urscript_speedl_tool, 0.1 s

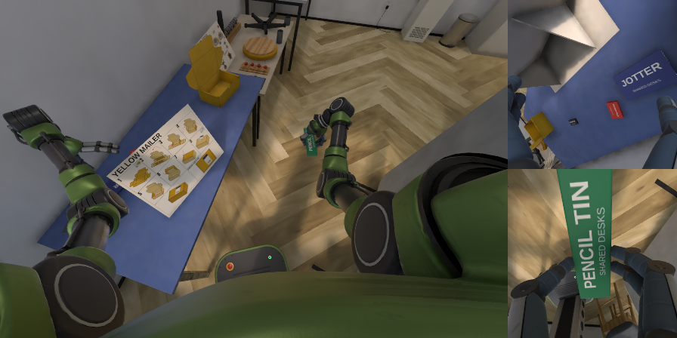R 297 754 574, 4 100 0, 100 -4 -1, 45, tips 0 -31 145, 12 31 146, -12 30 147. L -601 623 390, 49 87 10, -85 50 -18, 126, tips 0 92 134, 12 -91 135, -12 -91 135. Base. Camera 825, 0 87 49, 100 0 0

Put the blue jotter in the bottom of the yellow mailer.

speedl(in_tool([0.000, 0.000, 0.000, 0.00, 0.00, 0.00]), a=5) # right
rq_move(195) # right
set_thumb([0.000, 0.000, 0.000]) # right
set_index([0.000, 0.000, 0.000]) # right
set_middle([0.000, 0.000, 0.000]) # right
speedl(in_tool([-0.022, 0.053, 0.048, 0.35, -0.82, -1.14]), a=5) # left
rq_move(0) # left
set_thumb([0.000, 0.000, 0.000]) # left
set_index([0.000, 0.000, 0.000]) # left
set_middle([0.000, 0.000, 0.000]) # left
set_base([0.000, 0.000, 0.00])
